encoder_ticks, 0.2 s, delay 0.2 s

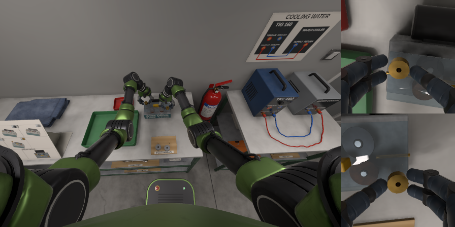R joints -19 38 58 34 -87 104, 649 24 963, 0 -10 -100, 11 -99 10, 24, tips 0 -22 144, 12 19 145, -12 18 145. L joints 2 39 57 34 -93 94, 696 191 965, 0 10 -99, 6 -99 -10, 28, tips 0 24 145, 12 -21 146, -12 -21 146. Torso joints 731. Base. Head 0 57. Camera 106 1 1724, 54 0 -84, 0 -100 0
1833,2478,2703,2431,1054,3227,24,0,-22,144,12,19,145,-12,18,145,2066,2486,2692,2438,994,3121,28,0,24,145,12,-21,146,-12,-21,146,731,0,0,2048,2048,2697

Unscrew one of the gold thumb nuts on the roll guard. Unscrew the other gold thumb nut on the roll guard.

1800,2399,2834,2186,1285,3854,23,0,-22,144,12,19,145,-12,18,145,2048,2621,2440,2306,784,2532,31,0,24,145,12,-24,147,-12,-23,146,731,0,0,2048,2047,2696
